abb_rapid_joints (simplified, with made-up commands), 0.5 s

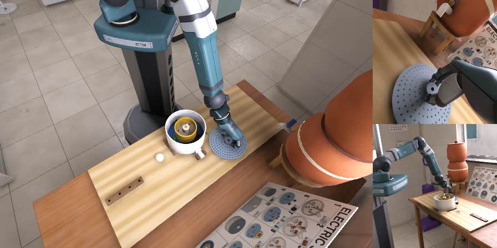R joints -60 65 92 -14 0, 351 538 42, 0 0 -100, 50 86 0, 27, tips 15 22 124, 24 64 125, 6 65 125. Torso joints 728. Base. Camera 732 419 748, -51 -10 -86, -23 97 2
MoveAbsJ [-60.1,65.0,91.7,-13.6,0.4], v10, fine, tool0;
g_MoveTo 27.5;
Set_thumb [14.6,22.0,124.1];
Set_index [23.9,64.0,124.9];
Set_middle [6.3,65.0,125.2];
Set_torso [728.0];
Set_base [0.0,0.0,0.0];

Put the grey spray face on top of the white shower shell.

MoveAbsJ [-59.2,50.0,101.6,-8.6,0.1], v200, fine, tool0;
g_MoveTo 12.8;
Set_thumb [16.6,43.1,119.2];
Set_index [22.1,55.0,121.9];
Set_middle [5.9,55.2,121.7];
